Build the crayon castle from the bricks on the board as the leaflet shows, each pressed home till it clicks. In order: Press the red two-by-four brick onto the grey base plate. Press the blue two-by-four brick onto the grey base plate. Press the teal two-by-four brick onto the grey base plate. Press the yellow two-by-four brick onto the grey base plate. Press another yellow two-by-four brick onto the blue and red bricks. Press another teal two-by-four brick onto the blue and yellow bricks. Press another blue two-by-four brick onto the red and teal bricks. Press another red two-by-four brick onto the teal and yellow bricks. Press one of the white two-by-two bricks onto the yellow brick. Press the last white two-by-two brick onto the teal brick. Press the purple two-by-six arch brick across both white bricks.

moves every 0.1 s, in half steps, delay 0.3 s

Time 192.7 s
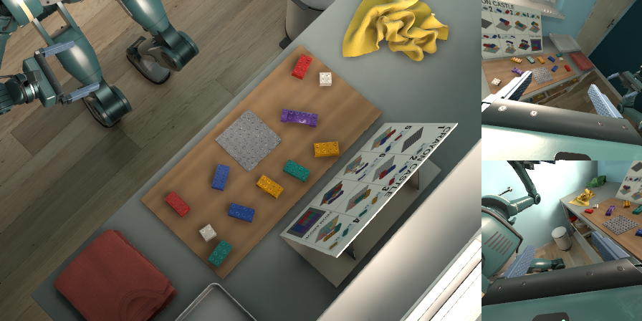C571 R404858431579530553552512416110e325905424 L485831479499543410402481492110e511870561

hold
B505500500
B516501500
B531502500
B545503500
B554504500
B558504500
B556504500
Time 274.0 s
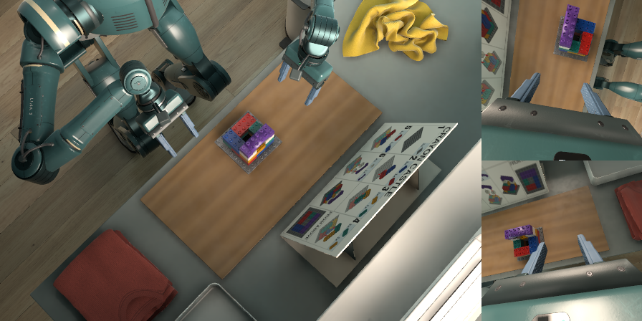C571 R462879388543578455427501431060e380861372 L528887426477594476429500571080e540862509

hold
hold
hold
hold
hold
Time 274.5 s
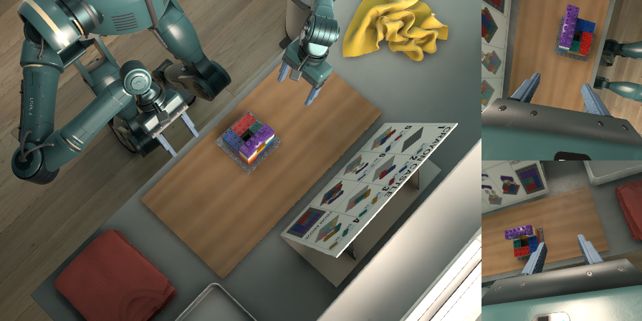C571 R462879388543578455427501431060e380861372 L528888426477594476429500571080e540862509

hold
hold
hold
hold
hold
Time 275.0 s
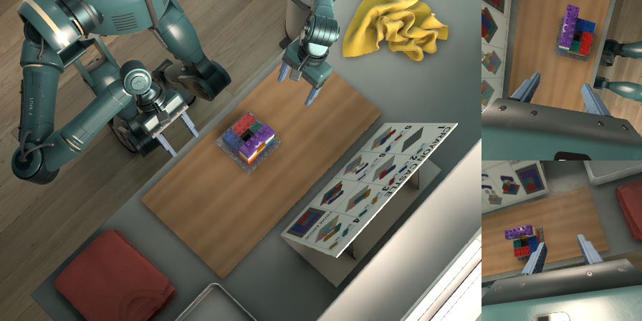C571 R462879388543578455427501431060e380861372 L528888426477594476429500571080e540862509

done
